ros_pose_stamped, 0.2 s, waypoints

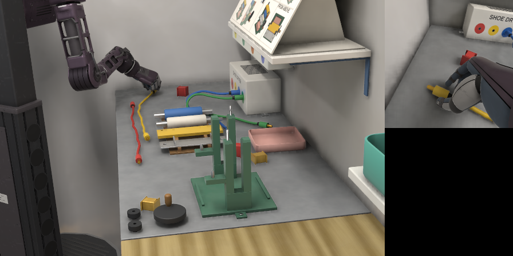R 435 -201 844, 49 19 -85, 36 -93 0, 14, tips 12 21 104, 13 58 106, 5 36 62, -8 34 56, -17 33 50. Base. Camera -1305 -1494 1447, 79 51 -34, 53 -85 -5
pose: {position: {x: 0.4351, y: -0.2009, z: 0.8438}, orientation: {x: -0.945, y: -0.177, z: -0.271, w: 0.051}}
gripper: {position: 0.0138}
thumb: {thumb_x: 0.0124, thumb_y: 0.0208, thumb_z: 0.1043}
index: {index_x: 0.0126, index_y: 0.0581, index_z: 0.1056}
middle: {middle_x: 0.0051, middle_y: 0.0365, middle_z: 0.0624}
ring: {ring_x: -0.0084, ring_y: 0.0336, ring_z: 0.0559}
little: {little_x: -0.0175, little_y: 0.0330, little_z: 0.0502}
base: {forward: 0.0000, left: 0.0000, turn_left: 0.000}

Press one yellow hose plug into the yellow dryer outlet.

pose: {position: {x: 0.4351, y: -0.2018, z: 0.8316}, orientation: {x: -0.945, y: -0.177, z: -0.272, w: 0.051}}
gripper: {position: 0.0141}
thumb: {thumb_x: 0.0122, thumb_y: 0.0207, thumb_z: 0.1045}
index: {index_x: 0.0123, index_y: 0.0577, index_z: 0.1056}
middle: {middle_x: 0.0049, middle_y: 0.0367, middle_z: 0.0619}
ring: {ring_x: -0.0084, ring_y: 0.0336, ring_z: 0.0555}
little: {little_x: -0.0172, little_y: 0.0330, little_z: 0.0504}
base: {forward: 0.0001, left: -0.0001, turn_left: 0.000}
